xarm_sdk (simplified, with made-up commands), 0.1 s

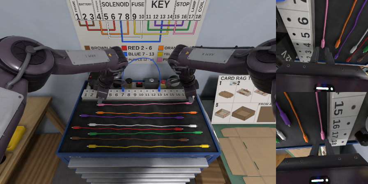R 611 -274 46, 0 -36 -93, 100 0 1, 18. L 603 198 46, 0 36 -93, -100 -1 0, 18. Base. Head 0 46. Camera 140 0 584, 69 0 -72, 0 -100 0
right.set_servo_cartesian([610.8, -273.7, 46.3, 179.7, 21.2, 89.8])
right.set_gripper_position(139)
left.set_servo_cartesian([603.0, 198.1, 46.2, -179.8, 21.3, -89.3])
left.set_gripper_position(139)
base.move(0.0, 0.0, 0.0)
head.move(0.1, 45.7)

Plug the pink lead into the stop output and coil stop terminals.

right.set_servo_cartesian([610.8, -274.1, 44.9, 180.2, 22.2, 90.3])
left.set_servo_cartesian([602.4, 198.5, 45.0, -180.0, 21.9, -89.7])
base.move(-0.1, 0.0, 0.0)
